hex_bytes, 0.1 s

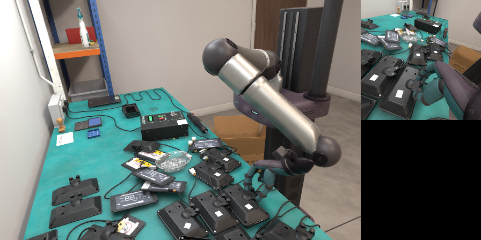R 185 513 572, -42 90 -15, -36 -2 93, 30, tips 15 20 124, 24 64 125, 7 65 125, -10 43 56, -22 42 51. Camera 554, -3 41 91, 100 7 0

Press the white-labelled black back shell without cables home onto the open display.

800800800800800800D427FF77F80D80D84D80C80284080D800800800800800800
